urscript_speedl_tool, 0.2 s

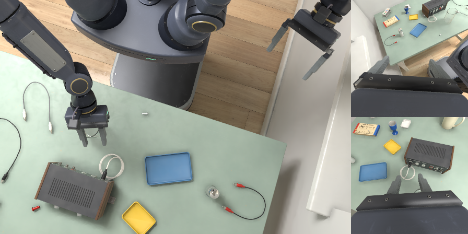R -238 915 62, 4 75 -66, -100 0 -6, 46. L 305 767 264, -42 68 -60, -68 20 71, 110. Base. Camera 1082, 1 99 15, 100 -1 0

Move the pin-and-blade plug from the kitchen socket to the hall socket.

speedl(in_tool([0.026, -0.042, 0.148, -0.45, 0.03, 0.50]), a=5) # right
rq_move(162) # right
speedl(in_tool([-0.001, -0.002, 0.001, 0.00, 0.00, 0.00]), a=5) # left
rq_move(0) # left
set_base([0.000, 0.000, 0.00])
